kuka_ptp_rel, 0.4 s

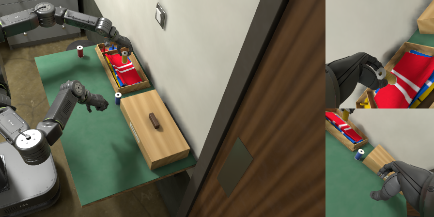R joints 131 71 -126 132 -112 66 -115, 457 -255 152, 0 0 -100, 100 0 0, 45, tips 13 11 104, 20 68 105, 5 68 106, -8 34 55, -18 33 50. L joints 91 19 -90 59 70 -55 34, 714 80 118, 5 -1 -100, -97 23 -5, 25, tips 13 -19 104, 20 -57 105, 5 -56 105, -9 -36 47, -18 -35 43. Torso joints 625. Base. Camera 229 -1163 1335, 33 53 -78, 91 -41 11

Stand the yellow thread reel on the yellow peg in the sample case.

R: PTP_REL {A1 -0.04, A2 0.01, A3 -0.02, A4 0.03, A5 -0.08, A6 -0.02, A7 0.04}
R: GRIP(45.2)
L: PTP_REL {A1 -0.41, A2 4.25, A3 0.86, A4 -8.38, A5 2.75, A6 1.33, A7 -6.11}
L: GRIP(10.1)
